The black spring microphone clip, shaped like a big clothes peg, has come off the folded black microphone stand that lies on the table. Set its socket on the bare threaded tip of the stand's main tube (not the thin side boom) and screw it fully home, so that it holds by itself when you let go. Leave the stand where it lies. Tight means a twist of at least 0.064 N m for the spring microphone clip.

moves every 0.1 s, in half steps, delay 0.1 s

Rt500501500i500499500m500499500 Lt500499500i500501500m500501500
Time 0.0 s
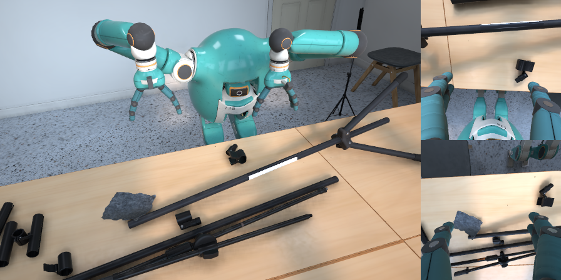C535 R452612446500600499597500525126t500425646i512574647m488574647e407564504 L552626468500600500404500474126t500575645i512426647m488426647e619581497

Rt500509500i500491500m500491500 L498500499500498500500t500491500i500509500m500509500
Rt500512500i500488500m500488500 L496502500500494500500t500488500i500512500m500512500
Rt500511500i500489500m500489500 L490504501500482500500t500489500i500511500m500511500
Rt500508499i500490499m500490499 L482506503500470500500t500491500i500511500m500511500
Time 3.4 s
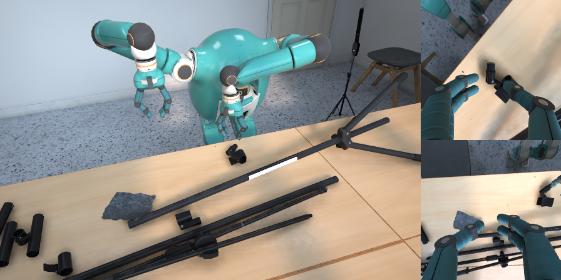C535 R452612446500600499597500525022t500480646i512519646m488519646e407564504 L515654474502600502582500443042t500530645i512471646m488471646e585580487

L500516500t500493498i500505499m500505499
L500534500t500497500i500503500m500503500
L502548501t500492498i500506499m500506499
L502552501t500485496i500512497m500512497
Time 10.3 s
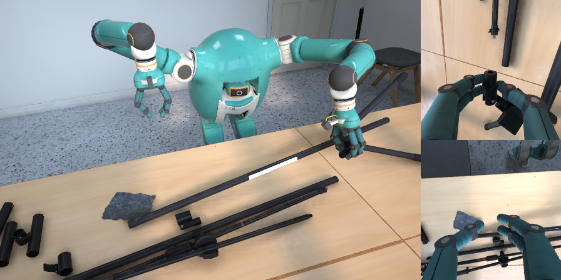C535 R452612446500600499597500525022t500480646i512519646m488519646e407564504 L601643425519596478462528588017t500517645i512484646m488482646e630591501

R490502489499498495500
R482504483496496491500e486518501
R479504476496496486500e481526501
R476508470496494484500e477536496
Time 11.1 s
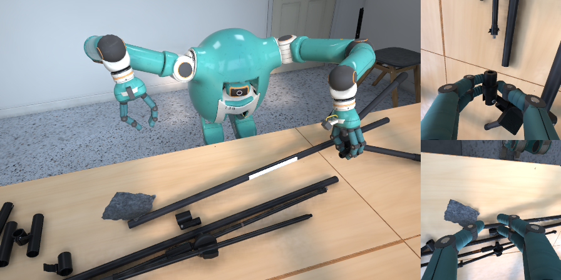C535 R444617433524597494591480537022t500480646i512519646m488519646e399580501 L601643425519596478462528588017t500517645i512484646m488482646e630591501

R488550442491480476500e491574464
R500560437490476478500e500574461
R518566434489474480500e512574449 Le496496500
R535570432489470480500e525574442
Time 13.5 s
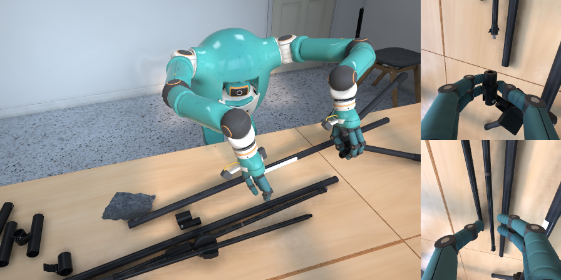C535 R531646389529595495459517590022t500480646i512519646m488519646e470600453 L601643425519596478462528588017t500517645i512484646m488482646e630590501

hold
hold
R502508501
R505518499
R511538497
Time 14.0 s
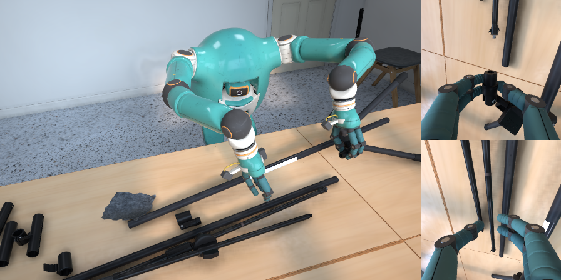C535 R532648390529596495459517589022t500480646i512519646m488519646e470600453 L601643425519596478462528588017t500517645i512484646m488482646e630590501

R516554496500498500500
R519558495
R516554496
R513546498
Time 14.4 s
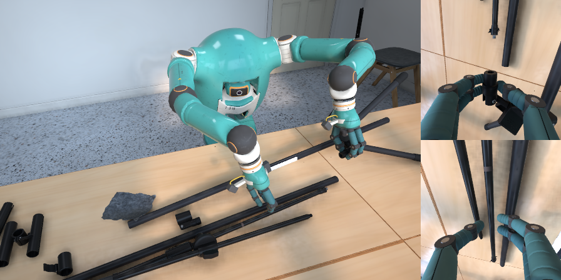C535 R535659389529596495458517589022t500480646i512519646m488519646e475605453 L601643425519596478462528588017t500517645i512484646m488482646e630590501

R511536497
R508522498
R504512500
hold
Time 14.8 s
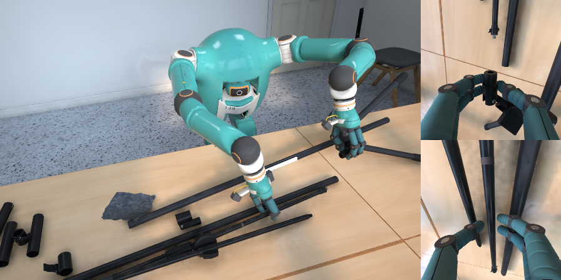C535 R537666388529596495458517589022t500480646i512519646m488519646e478609453 L601643425519596478462528588017t500517645i512484646m488482646e630590501

R500502500
hold
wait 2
Rt500505500i500495500m500495500
hold
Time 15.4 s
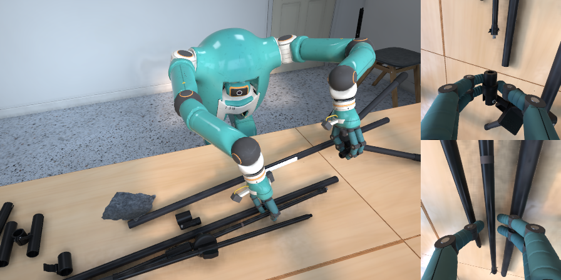C535 R537666388529596495458517589022t500480646i512519646m488519646e478609454 L601643425519596478462528588017t500517645i512484646m488482646e630590501

Rt500505500
Rt500505500i500495500m500495500
Rt500505500i500495500m500499500
Rt500505500i500495500m500501500
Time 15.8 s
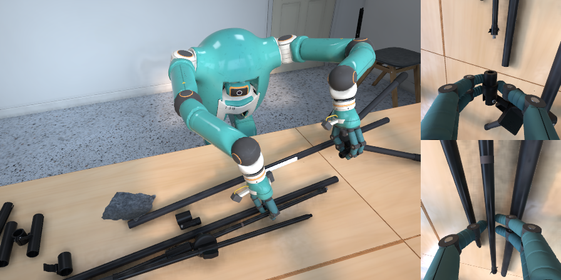C535 R537666388529596495458517589012t500485646i512514647m488515647e478609453 L601643425519596478462528588017t500517645i512484646m488482646e630590501

Rt500506497i500496498m500495498
Rt500516491i500488494m500485494
Rt500526484i500479489m500477489
Rt500528483i500478488m500476488
R500496500t500527484i500478489m500477489
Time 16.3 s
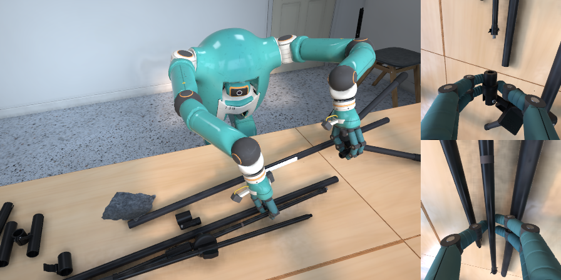C535 R537666388529596495458517589007t500488645i512512646m488513646e478609453 L601643425519596478462528588017t500517645i512484646m488482646e630590501

R498494499
R498486499
R498476499501500498500
R497464498502500497500 L498498499
R496450500500500496500 L498498496
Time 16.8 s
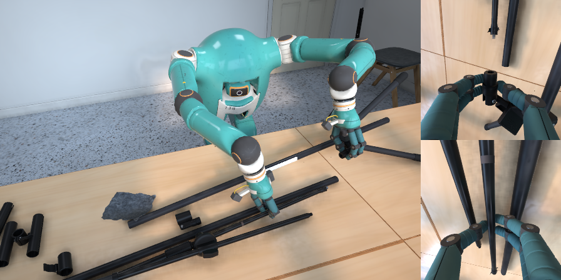C535 R537664388530595496458517589006t500489645i512511646m488513646e479609453 L601643425519596478462528588017t500517645i512484646m488482646e630590501

R494444499500500496500 L492500490
R494444499503500495500 L484500484
R495448497503500495500 L479498476
R497454498500500496500 L477498472
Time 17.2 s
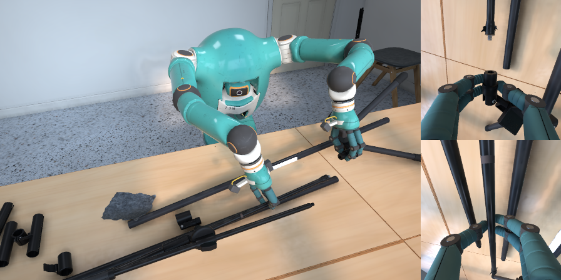C535 R537654388533594498458517589006t500489645i512511646m488513646e478604453 L600643423518596478462528588017t500517645i512484646m488482646e627590499

R496466500502500497500 L477498472500498500500
R497476501 L477498475
R500488500 L483498481
R500494500 L490498489
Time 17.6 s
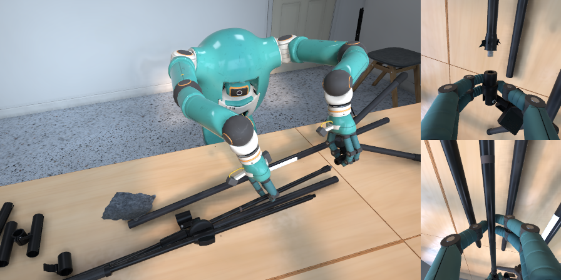C535 R536647388536593499459517590006t500489645i512511646m488513646e479600454 L595643417519596479461527588017t500517645i512484646m488482646e619590494

L496498495t500474487m500524489
hold
hold
hold
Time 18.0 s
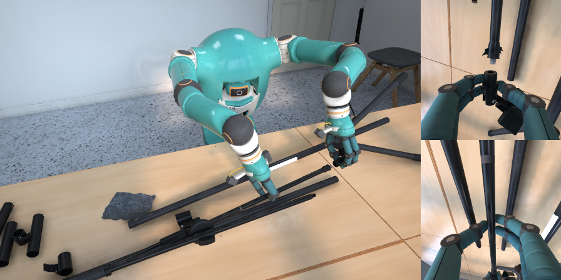C535 R536647388536593499459517590006t500489645i512511646m488513646e479600454 L593642415519596478461528588017t500517645i512484646m488482646e617591493

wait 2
L497500501
L496502500501502498500
L494504499502502497500
L492504498502502497500
L494504499502502497500
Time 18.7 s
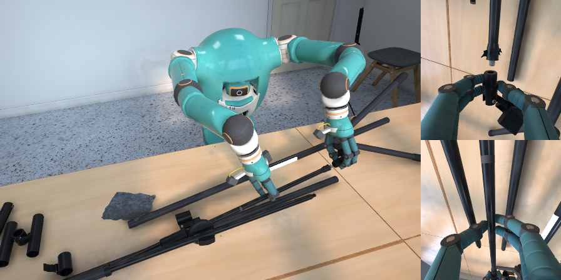C535 R536647388536593499459517590006t500489644i512511646m488513646e479600454 L593643415520596479462527588017t500517645i512484646m488482646e616591493

L496502500
hold
hold
hold
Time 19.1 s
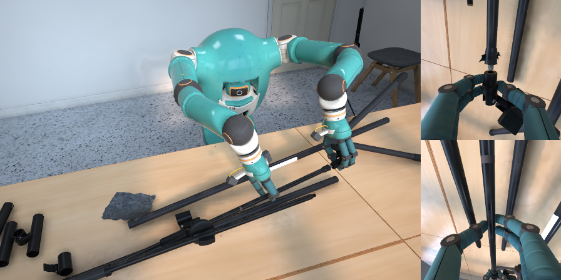C535 R536647388536593499459517590006t500489645i512511646m488513646e479600454 L592644414521596479463527589017t500517645i512484646m488482646e615591492

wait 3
L499498502
L497498501
L497498498
L495498497
L494498499
L497500501496500500500
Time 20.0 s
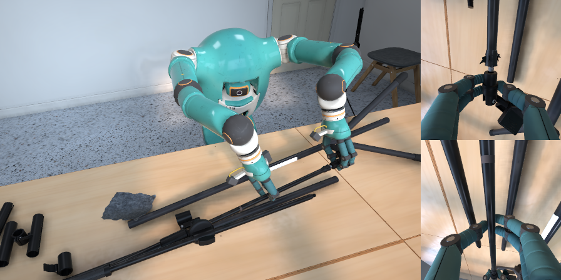C535 R536647388536593499459517590006t500489645i512511646m488513646e479600454 L591643414521596479463527589017t500517645i512484646m488482646e614591491

L499500502489500496500
L499500502480502491500
L499500502473502487500
L499500502470502484500
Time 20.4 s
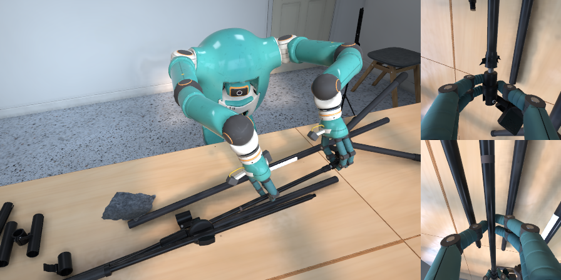C535 R536647387536593499459517590006t500489645i512511646m488513646e479600454 L590643414524593471465536587017t500517645i512484646m488482646e617590493

L499500502469504486500
L499500502467504485500
L499500502467502485500
L499502502467502485500
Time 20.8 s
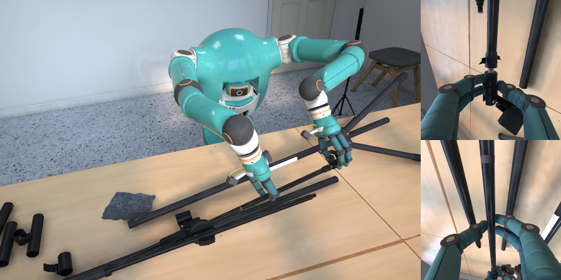C535 R536647387536593499459517590006t500488645i512511646m488513646e479600454 L590643414533580450473559576017t500517645i512484646m488482646e623590496

L499502502467502485500
L502502501468502483500
L502500501470502484500
L502500501477502489500
